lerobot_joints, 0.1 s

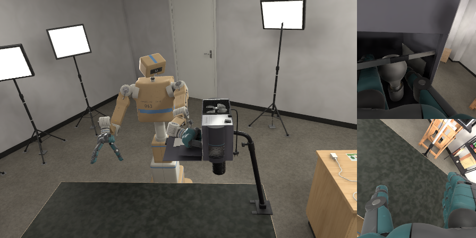R joints 37 21 102 24 -92 67, 696 -234 499, 67 14 -73, 52 -80 32, 156, tips 0 -96 181, 43 93 184, 14 93 184, -14 93 184, -43 93 184. L joints 74 19 35 126 68 -17, 854 479 702, 51 85 -16, 86 -50 11, 64, tips 0 -25 178, 43 -115 173, 14 -115 173, -14 -115 173, -43 -115 173. Torso joints 723. Camera 1997 499 1524, -87 -14 -48, -11 99 -9
{"right_j1.pos": 36.9, "right_j2.pos": 20.6, "right_j3.pos": 101.7, "right_j4.pos": 23.8, "right_j5.pos": -92.4, "right_j6.pos": 67.5, "right_grip.pos": 100, "right_thumb_x.pos": 0.0, "right_thumb_y.pos": -95.8, "right_thumb_z.pos": 180.6, "right_index_x.pos": 42.7, "right_index_y.pos": 92.9, "right_index_z.pos": 183.7, "right_middle_x.pos": 14.2, "right_middle_y.pos": 92.9, "right_middle_z.pos": 183.7, "right_ring_x.pos": -14.2, "right_ring_y.pos": 92.9, "right_ring_z.pos": 183.7, "right_little_x.pos": -42.7, "right_little_y.pos": 92.9, "right_little_z.pos": 183.7, "left_j1.pos": 73.7, "left_j2.pos": 18.9, "left_j3.pos": 34.6, "left_j4.pos": 126.3, "left_j5.pos": 67.6, "left_j6.pos": -16.9, "left_grip.pos": 41, "left_thumb_x.pos": 0.0, "left_thumb_y.pos": -25.0, "left_thumb_z.pos": 178.2, "left_index_x.pos": 42.7, "left_index_y.pos": -114.8, "left_index_z.pos": 173.1, "left_middle_x.pos": 14.2, "left_middle_y.pos": -114.8, "left_middle_z.pos": 173.1, "left_ring_x.pos": -14.2, "left_ring_y.pos": -114.8, "left_ring_z.pos": 173.1, "left_little_x.pos": -42.7, "left_little_y.pos": -114.8, "left_little_z.pos": 173.1, "t1.pos": 723.2}

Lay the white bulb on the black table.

{"right_j1.pos": 36.9, "right_j2.pos": 20.6, "right_j3.pos": 101.7, "right_j4.pos": 23.8, "right_j5.pos": -92.4, "right_j6.pos": 67.5, "right_grip.pos": 100, "right_thumb_x.pos": 0.0, "right_thumb_y.pos": -95.8, "right_thumb_z.pos": 180.6, "right_index_x.pos": 42.7, "right_index_y.pos": 92.8, "right_index_z.pos": 183.7, "right_middle_x.pos": 14.2, "right_middle_y.pos": 92.8, "right_middle_z.pos": 183.7, "right_ring_x.pos": -14.2, "right_ring_y.pos": 92.8, "right_ring_z.pos": 183.7, "right_little_x.pos": -42.7, "right_little_y.pos": 92.8, "right_little_z.pos": 183.7, "left_j1.pos": 74.4, "left_j2.pos": 18.7, "left_j3.pos": 33.1, "left_j4.pos": 125.9, "left_j5.pos": 67.5, "left_j6.pos": -16.1, "left_grip.pos": 40, "left_thumb_x.pos": 0.0, "left_thumb_y.pos": -23.5, "left_thumb_z.pos": 178.7, "left_index_x.pos": 42.7, "left_index_y.pos": -111.8, "left_index_z.pos": 175.1, "left_middle_x.pos": 14.2, "left_middle_y.pos": -111.8, "left_middle_z.pos": 175.1, "left_ring_x.pos": -14.2, "left_ring_y.pos": -111.8, "left_ring_z.pos": 175.1, "left_little_x.pos": -42.7, "left_little_y.pos": -111.8, "left_little_z.pos": 175.1, "t1.pos": 723.2}
